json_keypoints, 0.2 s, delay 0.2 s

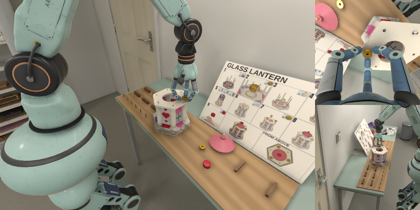R 407 -156 174, 0 0 -100, -9 100 0, 30, tips 0 -24 147, 20 12 147, -20 12 147. Base. Camera 28 -536 513, 44 69 -58, 81 -58 -7
{"arm": {"points": [407.4, -156.8, 294.4, 409.8, -181.5, 174.3, 405.2, -131.2, 174.5], "thumb": [0.0, -23.7, 146.9], "index": [19.9, 11.5, 146.6], "middle": [-19.8, 11.7, 146.6]}, "base": [0.0, 0.0, 0.000]}

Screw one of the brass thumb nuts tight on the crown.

{"arm": {"points": [407.2, -156.1, 294.6, 423.3, -168.1, 174.7, 391.7, -144.9, 174.5], "thumb": [0.0, -16.6, 146.9], "index": [15.9, 8.5, 146.6], "middle": [-15.8, 8.7, 146.6]}}
